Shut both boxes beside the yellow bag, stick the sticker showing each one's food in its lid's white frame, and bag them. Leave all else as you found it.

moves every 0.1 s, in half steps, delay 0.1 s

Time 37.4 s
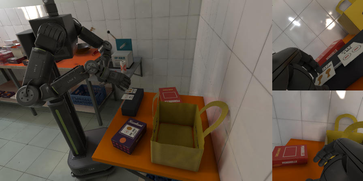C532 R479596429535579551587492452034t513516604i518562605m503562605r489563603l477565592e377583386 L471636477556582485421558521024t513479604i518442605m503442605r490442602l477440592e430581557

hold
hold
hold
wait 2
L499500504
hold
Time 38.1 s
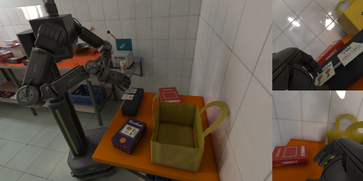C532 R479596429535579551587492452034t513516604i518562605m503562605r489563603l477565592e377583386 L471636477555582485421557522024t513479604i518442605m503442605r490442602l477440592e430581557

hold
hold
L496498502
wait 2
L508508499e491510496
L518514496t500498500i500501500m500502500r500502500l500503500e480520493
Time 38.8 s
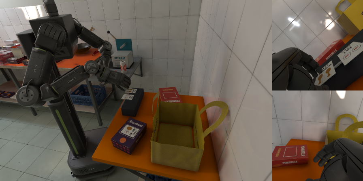C532 R479596429535579551587492452034t513516604i518562605m503562605r489563603l477565592e377583386 L471636477555582485421557522024t513479604i518442605m503442605r490442602l477440592e429581557

L527514493t500497499i500500501m500500501e477524491
L530506492t500495499i500501500m500501500r500504500l500504500e479522492
L521498495t500496500i500503500m500504500r500504500l500504500e484518498
L508492499i500505500m500505500r500505500l500505500e485514504
L498488503m500505500r500504500l500504500e487512508
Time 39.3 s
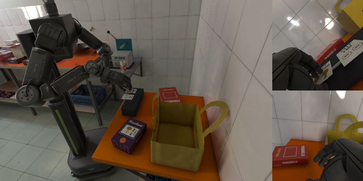C532 R479596429535579551587492452034t513516604i518562605m503562605r489563603l477565592e377583386 L477638475555582485421557522017t513474604i518444605m503445605r490447602l477445592e425585556

L495488504t499497500i500505500m500505500r500505500l500505500e487510508
L493486503i500505500m500505500l500503500e485510507
L493488503t500497500i500505500e485510507
Lt500499500i500502500m500501500
Lt501496499i500502499m500501499
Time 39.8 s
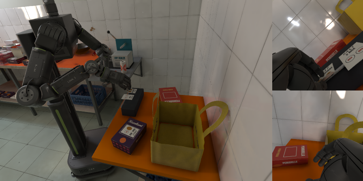C532 R479596429535579551587492452034t513516604i518562605m503562605r489563603l477565592e377583386 L476636476555582485421557522007t513471604i518452606m503452605r490452602l477450592e422587558

Lt500501500i500501500m500501500
Lt500497499i500503499r500506500l500506500
Lt500500501i500501500m500501500r500502500l500502500
Lt500497501i500504500m500505500r500504500l500504500
Lt500497501
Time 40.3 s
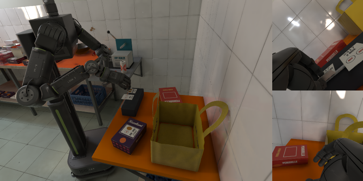C532 R479596429535579551587492452034t513516604i518562605m503562605r489563603l477565592e377583386 L476636476555582485421557522003t513469604i518454605m503453605r490456602l477454592e422587558

Lt500495500i500504500m500504500
L499498502t500497499i500501500m500500499r500504500l500504500
L499496502t500495498i500501499m500500499
L500490500t500494498i500502499m500503499r500502499l501503500
L502480501t500493498i500503499r500503499l501502500
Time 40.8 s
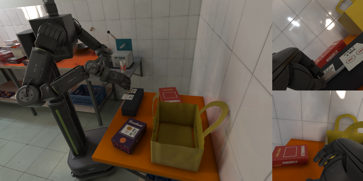C532 R479596429535579551587492452034t513516604i518562605m503562605r489563603l477565592e377583386 L476636476555582485421557522000t513468605i518457605m503456605r489458603l476458592e422587558

L506460499
L508440499e499496512
L511422498e503494512
L509412504r501501500e509486519
L502418538e508476547
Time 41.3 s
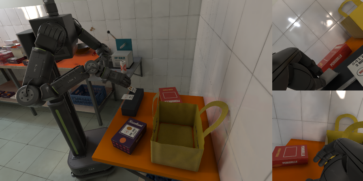C532 R479596429535579551587492452034t513516604i518562605m503562605r489563603l477565592e377583386 L478625475555582485421557522000t513467605i518457605m503457606r489461602l477460592e423585561

L491432570e499470573
L489456566e492476566
L491478540e495486538
L495492514
hold
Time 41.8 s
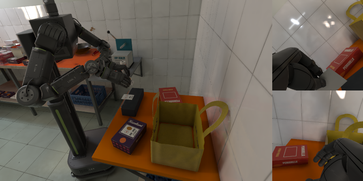C532 R479596430535579551587492452034t513516604i518562605m503562605r489563603l477565592e377583386 L477614485555582485421557522000t513467605i518456605m503457606r490462602l477460592e423581571

hold
L497500500
L496500502498498499500
B500500499
B504497492
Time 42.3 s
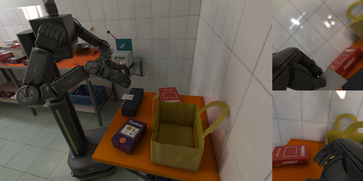C532 R479596429535579551587492452034t513516604i518562605m503562605r489563603l477565592e377583386 L477614485555582485421557521000t513467605i518456605m503457606r490462602l477460592e423581571

B511493480
L501500498 B520487465
B527482451
B533477439
B538474430
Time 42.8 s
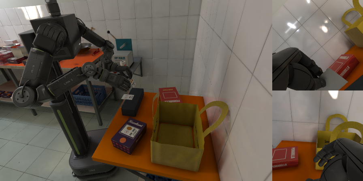C532 R481595413541579546582491443034t513516604i518562605m503562605r489563603l477565592e374583381 L485614469554582479424558529000t513467605i518456605m503457606r490462602l477460592e445582557

Lt501495499 B541472425
B541471423
R496498502501500498500 B540471424
B538473428
B534476436
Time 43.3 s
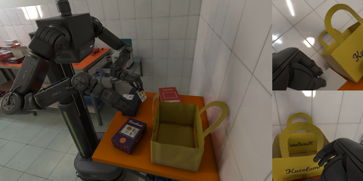C532 R481596377551579536565492425034t513516604i518562605m503562605r489563603l477565592e369583372 L498614430547582467433558547000t513467605i518456605m503457606r490462602l477460592e476582529

B528480447
B522485459
R495496506 B515491473
hold
hold
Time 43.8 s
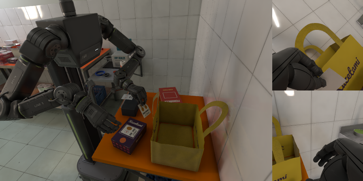C532 R474596350557578526551492414034t513516604i518562605m503562605r489563603l477565592e363583367 L500614399540582459443557558000t513467605i518456605m503457606r490462602l477460592e498582502

hold
hold
hold
hold
hold
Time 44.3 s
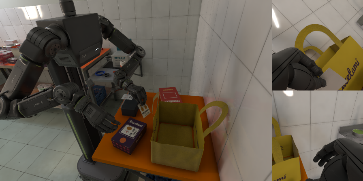C532 R473596352557578526551492414034t513516604i518562605m503562605r489563603l477565592e364583366 L500614400540582459442558558000t513467605i518456605m503457606r490462602l477460592e497582502

hold
hold
hold
hold
hold
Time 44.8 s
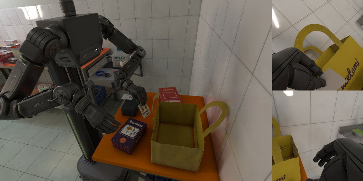C532 R474596351557578526551492414034t513516604i518562605m503562605r489563603l477565592e364583366 L500614400540582459442558558000t513467605i518456605m503457606r490462602l477460592e497582502

L521504532500488500500e489512526
L544510566501476498500e466528557
L562514592501466498500e447542577
L568512601500464497500e434546578
L572508599501462496500e430544570
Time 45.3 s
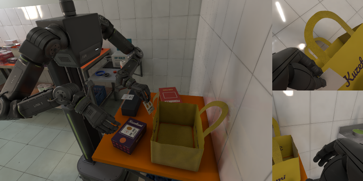C532 R474596351557578526551492414034t513516604i518562605m503562605r489563603l477565592e364583367 L508616410545582465435557550000t513467605i518456605m503457606r490462602l477460592e493585509

L574506595501462496500e428540562
L577504592502462497500e436530548
L579506592502462497500e445524539
L581508590502462497500e459516530
L581510590501462496500e462516519
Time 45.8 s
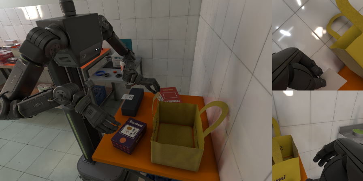C532 R474596351557578526551492414034t513516604i518562605m503562605r489563603l477565592e364583366 L526617432555581481425558530000t513467605i518456605m503457606r490462602l477460592e478593523

L582514588501462496500e473510513
L582518584501462496500e473512503
L582526584502462497500e479512495
L577528578501464498500
L554520556501474498500
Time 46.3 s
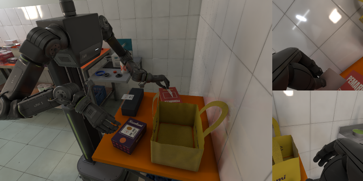C532 R474596351557578526551492414034t513516604i518562605m503562605r489563603l477565592e364583366 L544622450560580497420560510000t513467605i518456605m503457606r490462602l477460592e473595525

L528510530
hold
hold
hold
hold
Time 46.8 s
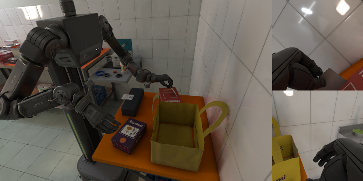C532 R474596351557578526551492414034t513516604i518562605m503562605r489563603l477565592e364583366 L548623454560580501420560505000t513467605i518456605m503457606r490462602l477460592e473596524

hold
L497500500
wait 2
L496510502
L496520505500500503500
L492524504499500514500
L490520503499500532500
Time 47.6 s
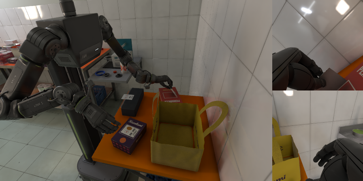C532 R474596351557578526551492414034t513516604i518562605m503562605r489563603l477565592e364583366 L547626454558581501419558505000t513467605i518456605m503457606r490462602l477460592e472596524

L489520502498500543500
L490520500499500549500
L492526501498500550500
L497526500498500550500e529486491
L500524503498502550500e534484490
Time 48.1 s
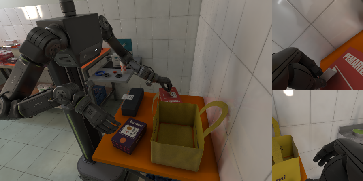C532 R474596351557578526551492414034t513516604i518562605m503562605r489563603l477565592e364583366 L545631454531595501405531505000t513467605i518456605m503457606r490462602l477460592e474595523

L503522502498502550500
L506518502498500550500
L509514501499500546500
L506508502498500533500
hold
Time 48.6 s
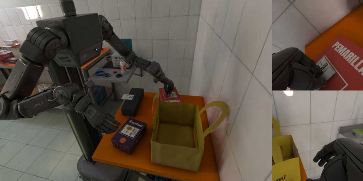C532 R474596351557578526551492414034t513516604i518562605m503562605r489563603l477565592e364583366 L545636454494600500400494505000t513466605i518456605m503457606r490462602l477460592e482592519

L499502502
hold
hold
L499502502t501497499i500502499m500501499
L500504503t501500500i500501500m500501500
L503508502t500501500i500499500m500499500r500499500l500499500
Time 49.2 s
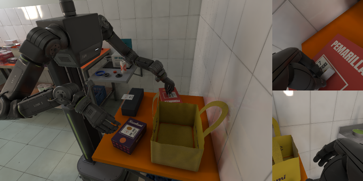C532 R474596351557578526551492414034t513516604i518562605m503562605r489563603l477565592e364583366 L545636454491600500401491505000t513467605i518456605m503457605r490462602l477460592e483591519

L506512502t500502500i500498500m500498500r500498500l500498500
L506514502t500503500i500497500m500497500r500497500l500497500
L503514502t500502500i500500499m500499500r500499500l500499500
L493510503t500508501i500495500m500494500r500494500l500493500
L485508504i500496500m500496500r500493500
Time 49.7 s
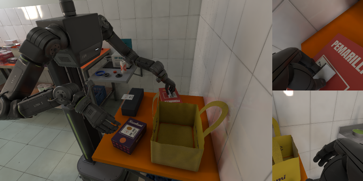C532 R474596351557578526551492414034t513516604i518562605m503562605r489563603l477565592e364583366 L547637454491600499401491505000t513467604i518454605m503455605r490459602l477457592e483591518

L478506504t500513501i500490500m500491500r500485501l501491500
L475506504t500511501i499494500m500495500r500493500l500495500
L475506504502500501500t499514500i499490500m500491500r500493500l500492500
L478502504t499518499i499483500m501487501r500492499l499488500
Lt499523497i499475499m501480500r500487500l500488500
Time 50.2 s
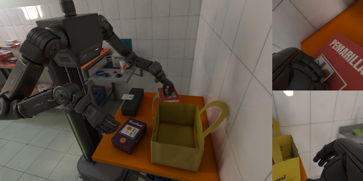C532 R474596351557578526551492414034t513516604i518562605m503562605r489563603l477565592e364583366 L543638454491600499400491505018t513478604i517448603m503447604r490446602l477445592e481592520

Lt500528496i499468498m501474500r500484500l499482500
Lt500516498i499472497m500476499r500486500l500487500
Lt500500501i499482498m500481499
Lt500492503i501503503l501498499
Li501513504m500492501
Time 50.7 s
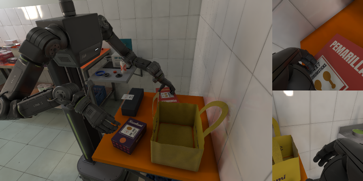C532 R473596351557578526551492414034t513516604i518562605m503562605r489563603l477565592e364583366 L541637454491600500401491505073t513500603i516411601m504420602r490426602l477425592e481592520

Li501514503
L499506502500500500500i501510502m499497502
Li501510501m499503502
L496506502i501511501m499505502
Li501511501m499507502
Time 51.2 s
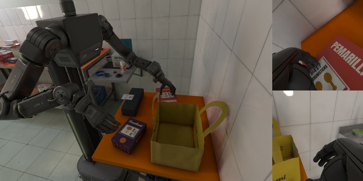C532 R474596351557578526551492414034t513516604i518562605m503562605r489563603l477565592e364583366 L542637454492600500400492505064t513495605i517420605m504416604r490426602l477424591e481592520

Li501510501m499507502
Li501508500m499506501
Lm499505501
Lm499504501
Li500503500
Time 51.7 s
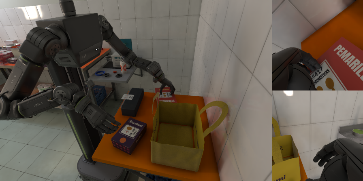C532 R474596351557578526551492414034t513516604i518562605m503562605r489563603l477565592e364583366 L542637454492600500400492505055t513495605i518430605m504425605r490426602l477424591e481592520

L493506503i500503500m499503501r500501500l500501500
L482500504500496503500t500498500m500501500r500505500l500505501
L469490502499494502500t500499500i500497500m500501500r500501500e516482522
L458480497499492502500i500499500m500502500r500501500l500502500e568432546
L448480500500490500500t500497500i499500500m500505500r500505500l500504500e605390553
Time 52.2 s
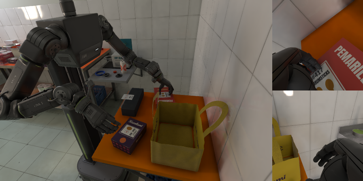C532 R474596351557578526551492414034t513516604i518562605m503562605r489563603l477565592e364583366 L539636454492600500400492503053t513494605i518430606m504427605r490428602l477429592e481592521

L442492505502488501500t500495500i499500500m500506500r500505500l500504500e611376538
L452512512t500490500i500499500m500505500r500505500l500504500e576410518
L469526509500494503500t500497500m500505500r500505500l500503500e538456502
L485524507t500496500m500505500e511488498
Li500501500m499500500
